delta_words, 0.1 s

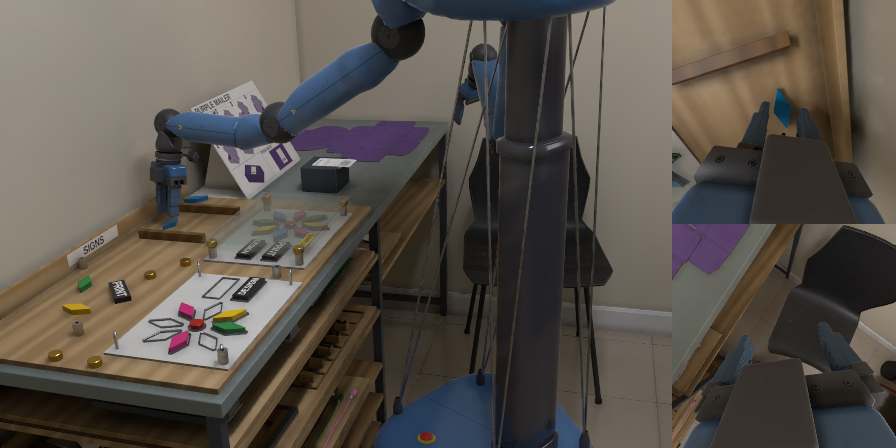R 392 562 2420, -6 87 49, 90 -17 41, 94. L -470 656 1927, -12 99 -12, -71 0 71, 41. Base. Camera 1533, -2 35 94, 100 5 0

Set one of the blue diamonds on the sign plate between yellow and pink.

L right 1 down 6 tipaway 0 B500500500
